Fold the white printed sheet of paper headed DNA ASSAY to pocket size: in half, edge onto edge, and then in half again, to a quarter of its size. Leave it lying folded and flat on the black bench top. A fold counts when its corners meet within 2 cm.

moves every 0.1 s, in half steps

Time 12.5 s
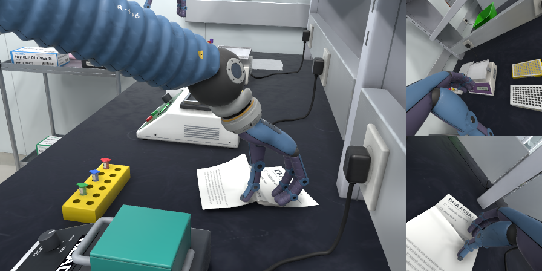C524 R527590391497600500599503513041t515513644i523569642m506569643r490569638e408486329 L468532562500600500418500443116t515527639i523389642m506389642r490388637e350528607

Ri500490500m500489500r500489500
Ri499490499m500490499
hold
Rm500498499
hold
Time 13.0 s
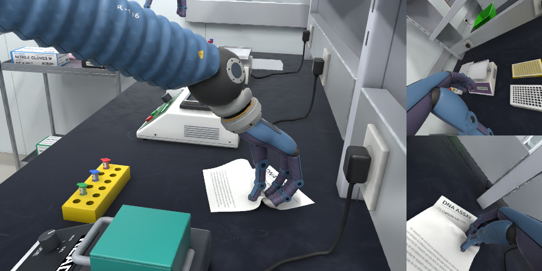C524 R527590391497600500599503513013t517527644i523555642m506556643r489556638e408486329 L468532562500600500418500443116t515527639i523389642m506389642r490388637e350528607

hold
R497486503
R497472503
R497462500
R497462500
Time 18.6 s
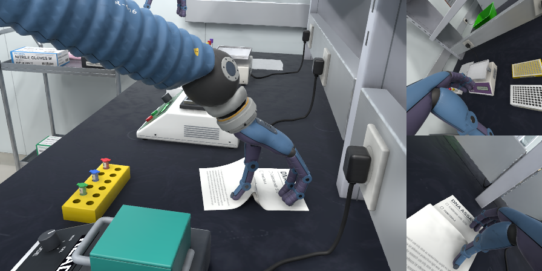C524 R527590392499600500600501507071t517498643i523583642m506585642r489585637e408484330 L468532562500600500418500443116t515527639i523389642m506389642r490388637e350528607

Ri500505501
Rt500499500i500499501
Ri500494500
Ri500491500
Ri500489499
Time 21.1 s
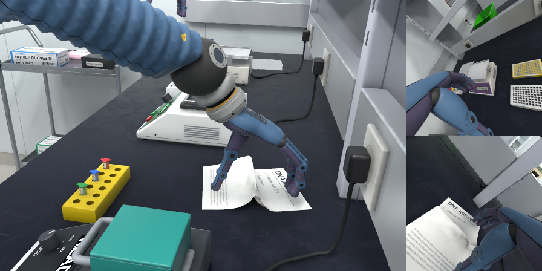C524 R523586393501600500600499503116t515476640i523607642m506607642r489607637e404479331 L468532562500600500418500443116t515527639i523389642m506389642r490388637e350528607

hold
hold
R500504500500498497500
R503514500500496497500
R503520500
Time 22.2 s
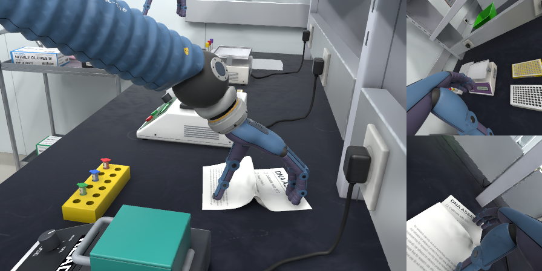C524 R524590393502600500600498506116t515476640i523607642m506607642r489607637e406482330 L468532562500600500418500443116t515527639i523389642m506389642r490388637e350528607

Rt501512504i500490501m500487501r500488500
Ri500490501
Rt502515505i500492500r500493500
Rt502516504m500498500
Rt502516503
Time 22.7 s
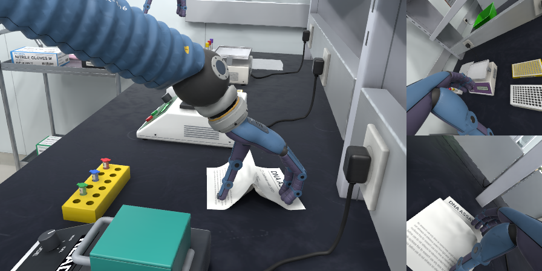C524 R524590393501600500600499506095t516484643i523595643m506594643r489595637e406482330 L468532562500600500418500443116t515527639i523389642m506389642r490388637e350528607

R497502500t502516503
Rt502515503
Rt501510502
Rt501507502
Rt501504501
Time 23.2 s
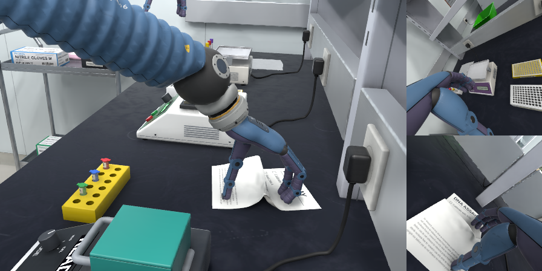C524 R524589393500600500600500506086t517493645i523594642m506594642r489595637e406482330 L468532562500600500418500443116t515527639i523389642m506389642r490388637e350528607

Rt500503501
Rt500501500
Rt500496499i500506500m500506500r500506500
Rt499488496i500516498m500518499r500516498
Rt498479493i500516498m500518499
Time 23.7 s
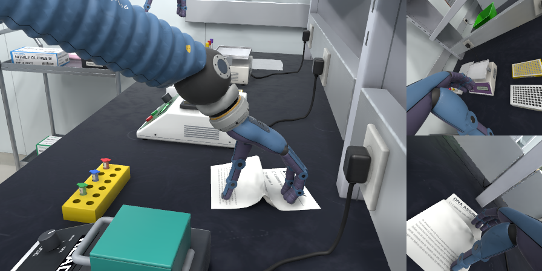C524 R524589393500600501600500506092t517491645i523597643m506598643r489598638e406482330 L468532562500600500418500443116t515527639i523389642m506389642r490388637e350528607

Rt497477491i500512498m500514499r500511499
Rt499490496i500507499m500509500r500507500
Rt501510504i500506500m499507501r500505501
Rt502517507i500505500r500505500
Rt502515505r500504500
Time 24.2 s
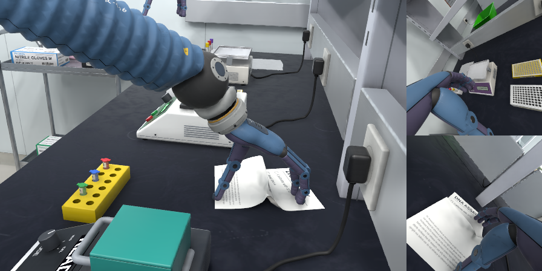C524 R524590393502600501600498506116t515477640i523617640m506620642r489616637e406482330 L468532562500600500418500443116t515527639i523389642m506389642r490388637e350528607

Rt502519505
Rt503522505
Rt503523504
Rt502518503
Rt501512502
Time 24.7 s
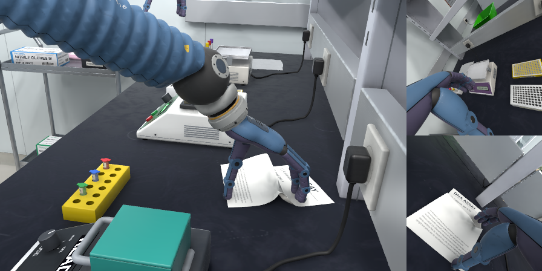C524 R524589393500600501600500506107t517497645i523618640m505620642r489619636e406482330 L468532562500600500418500443116t515527639i523389642m506389642r490388637e350528607

Rt500502501
R500504500500500500500t499494499
R500504500498500504500t498486496e517506509
R499502499498500504500t498479494e515504511
Rm501500500e511506506
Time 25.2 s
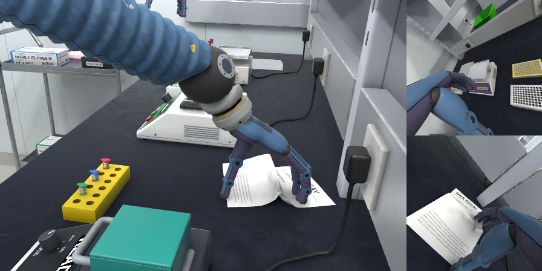C524 R524590393498600500600502506116t516484643i523618640m506620642r489619636e407482331 L468532562500600500418500443116t515527639i523389642m506389642r490388637e350528607

Rt500498500m501499501
Rt501508503
Rt501510503m499497502
R499492501t501507502m498497502
R500480503m498496502
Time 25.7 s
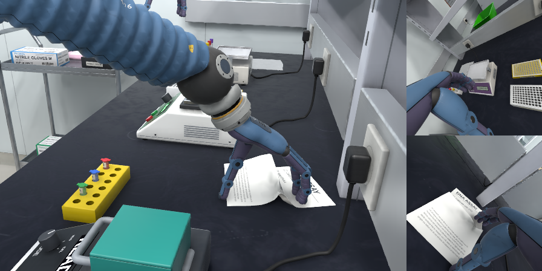C524 R524589393498600500600502506116t516487643i523618640m506619643r489619636e407482331 L468532562500600500418500443116t515527639i523389642m506389642r490388637e350528607

R503472503501502501500m499499500
R510470505m501502499
R515478508500502500500
R521486508500502497500e525504521
R525488510500502497500
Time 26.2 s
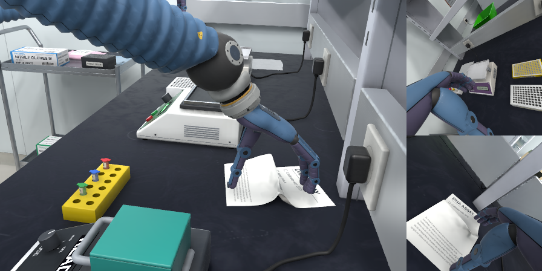C524 R528585394498600500600502505115t516488644i523618640m506619643r489619636e408481333 L468532562500600500418500443116t515527639i523389642m506389642r490388637e350528607

R526492511500504497500
R521494508
R508494503
hold
hold
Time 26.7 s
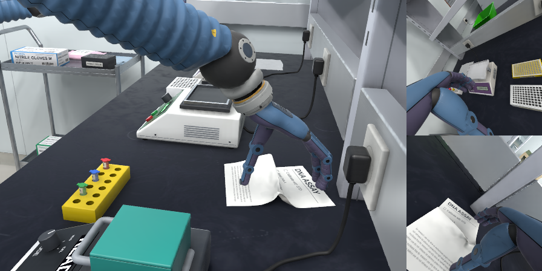C524 R533584395499600501600501503116t516488644i523618640m506619643r489619636e411481336 L468532562500600500418500443116t515527639i523389642m506389642r490388637e350528607

Rt500502501i500488503m500485502r500486503
Rt500505501i501484504m500482503r500482504
Ri501486503m500483502r500485503
Rt500501499i500491500m500489499r500490500
Rt500498498i499494499m500493498
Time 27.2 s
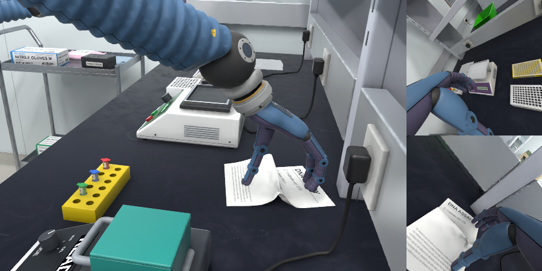C524 R533584395499600501600501503094t516492645i524602644m506600645r489601640e411481336 L468532562500600500418500443116t515527639i523389642m506389642r490388637e350528607

Ri499495499m500495498r500495498
Rt500499499i500494499m500496498r500496498
Rt501505502
Rt501504502
Rt501505501
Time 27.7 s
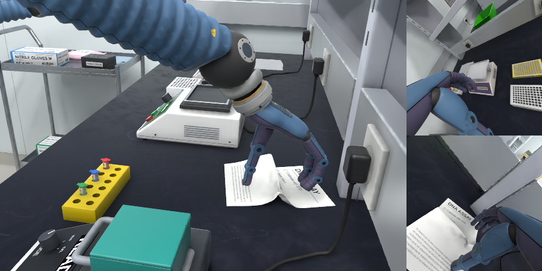C524 R533584395499600501600501503085t517493645i523593642m506592642r489594637e411481336 L468532562500600500418500443116t515527639i523389642m506389642r490388637e350528607

Rt500498499
Rt499496498
R497496500
R500504500
R503512500499500501500
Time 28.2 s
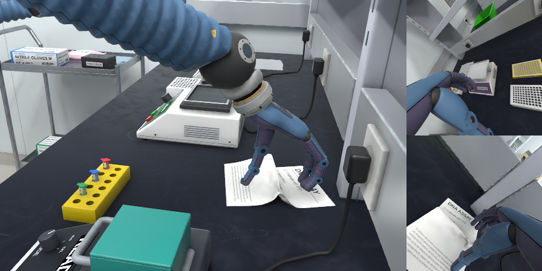C524 R533585395499600501600501503087t516490643i523592642m506592642r489593637e411482336 L468532562500600500418500443116t515527639i523389642m506389642r490388637e350528607

R503516500500500503500
R501514501
R499514501
R496510501
hold
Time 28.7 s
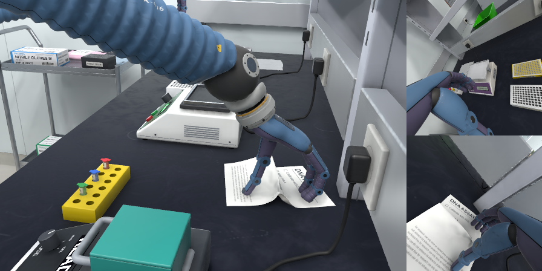C524 R534589395498600501600502503087t516490643i523592642m506592642r489593637e414484336 L468532562500600500418500443116t515527639i523389642m506389642r490388637e350528607

R496498501
hold
hold
Rt501509500i500492500m500491500r500492500
Rt502513500i500485500m500487500r500486500
Rt502515500i500486500m500488500r500486500
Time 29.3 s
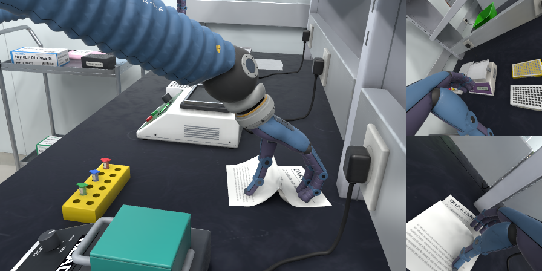C524 R534590396499600501600501503073t517497643i523585642m506584642r489586637e414484337 L468532562500600500418500443116t515527639i523389642m506389642r490388637e350528607

Ri500490500m500491500r500490500
Rt501505501
hold
hold
hold
hold
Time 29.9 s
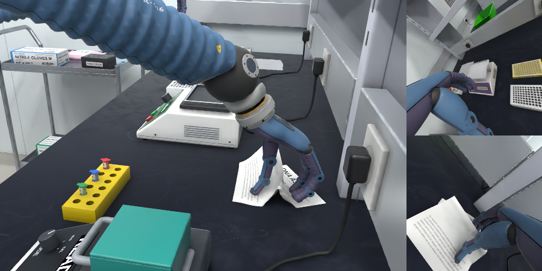C524 R534590396498600501600502503055t518506644i523575642m506575642r489576637e414484336 L468532562500600500418500443116t515527639i523389642m506389642r490388637e350528607

Rt502518501i501491501m501491502r500490501
hold
Ri500490501m500490501r500489500
Ri499490499m499490499r500491499
hold
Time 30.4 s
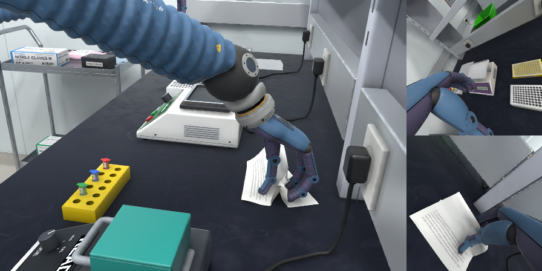C524 R534589396498600501600502503025t520521645i524561643m506561643r489561638e414484337 L468532562500600500418500443116t515527639i523389642m506389642r490388637e350528607

Rm500495499
hold
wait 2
Rt502512500i500492501m500490500r500491500
hold
Rt501510499i500492499
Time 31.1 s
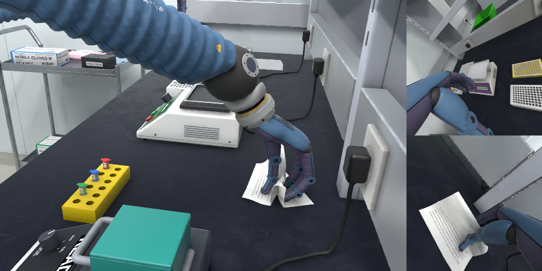C524 R534589396498600501600502503010t521527645i523553643m506551643r489552638e414484336 L468532562500600500418500443116t515527639i523389642m506389642r490388637e350528607

Rt501509499
Rt500506499r500499500
Rt500503500
Ri499499500
hold
hold
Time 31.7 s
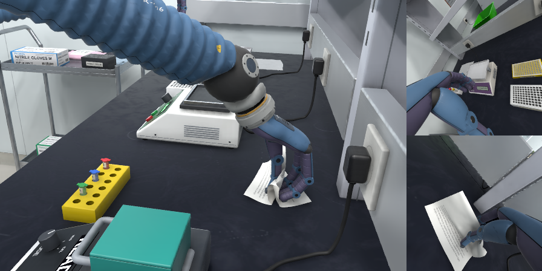C524 R534590396498600501600502503002t522533644i523550642m506549642r489550637e414484336 L468532562500600500418500443116t515527639i523389642m506389642r490388637e350528607

R492484500500500503500
R487468498500500506500t500502500
R483458499500500508500t500501500
R479458500498500510500e498492504
R472460502498500513500e498492504
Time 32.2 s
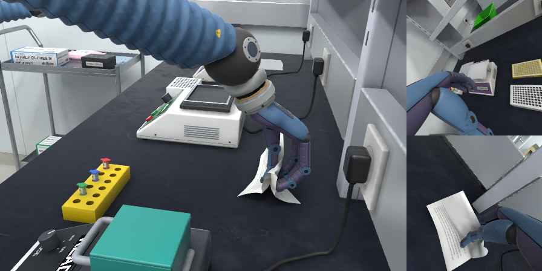C524 R531583395492600500600508503001t522533644i523550642m506549642r489550637e411482335 L468532562500600500418500443116t515527639i523389642m506389642r490388637e350528607

R466462501499500517500e499500499
R460466498499500520500e499504496
R458468498500500521500e499504496
R455470498499498523500e500502500
R456470499498498521500
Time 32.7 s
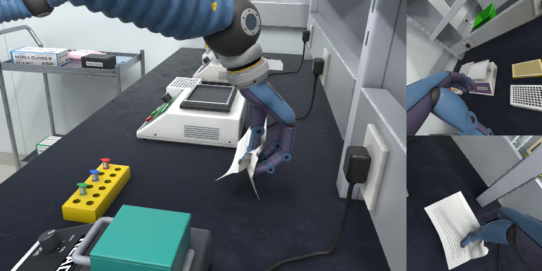C524 R520575395475597500597525503001t522533644i523550642m506549642r489550637e408480333 L468532562500600500418500443116t515527639i523389642m506389642r490388637e350528607

R472480502499500514500
hold
R496496498
hold
hold
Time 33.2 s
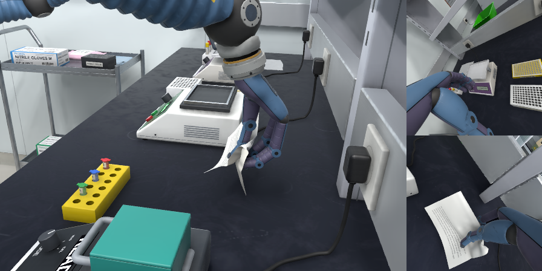C524 R517573395469595500595531503001t522533644i523550642m506549642r489550637e407480333 L468532562500600500418500443116t515527639i523389642m506389642r490388637e350528607

hold
hold
R489498497499500514500
R479500492499500531500
R474502489498500537500
R472502490498500537500
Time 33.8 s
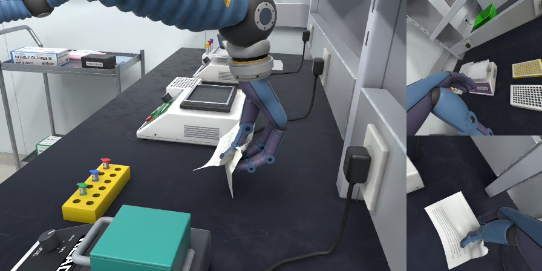C524 R513574393453588499588547503001t522533644i523550642m506549642r489550637e411482335 L468532562500600500418500443116t515527639i523389642m506389642r490388637e350528607

R471502492500500538500
R472502493500500538500
R478506493498498534500
R485510492499498528500e542514540
R499518496499500520500
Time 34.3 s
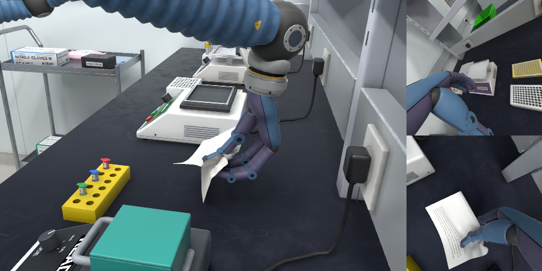C524 R506575391427569498569573503001t522533644i523550642m506549642r489550637e419486342 L468532562500600500418500443116t515527639i523389642m506389642r490388637e350528607

R511524498499500511500
R523528498500500503500
R530528500499500493500
R532522503499500484500
R531516501501500477500
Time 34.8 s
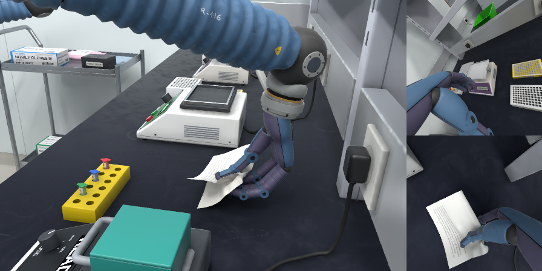C524 R513583391427568498568573502001t522533644i523550642m506549642r489550637e425490347 L468532562500600500418500443116t515527639i523389642m506389642r490388637e350528607

R524508500501500472500
R518502499500502467500
R514498501500502465500
R511496501502500466500e478492476
R504496502501500477500
